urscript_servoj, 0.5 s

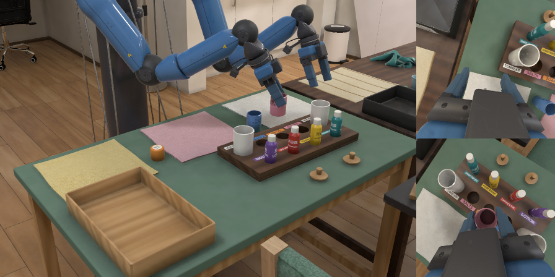R joints -40 30 91 4 -92 -6, 543 187 912, 34 36 -87, 73 -68 0, 47. L joints 37 9 120 12 -107 -21, 465 448 888, 42 7 -91, 17 -99 0, 74. Torso joints 606. Base. Camera 1490 -761 1458, -72 52 -46, 59 81 -1
servoj([-0.6925, 0.5196, 1.5941, 0.0632, -1.5977, -0.1083]) # right
rq_move(127) # right
servoj([0.6393, 0.1631, 2.0944, 0.2037, -1.8600, -0.3751]) # left
rq_move(53) # left
set_torso([0.606])
set_base([0.000, 0.000, 0.0000])

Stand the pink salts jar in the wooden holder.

servoj([-0.7567, 0.6380, 1.2832, 0.0830, -1.3987, -0.1477]) # right
rq_move(143) # right
servoj([0.6387, 0.1628, 2.0954, 0.2038, -1.8605, -0.3746]) # left
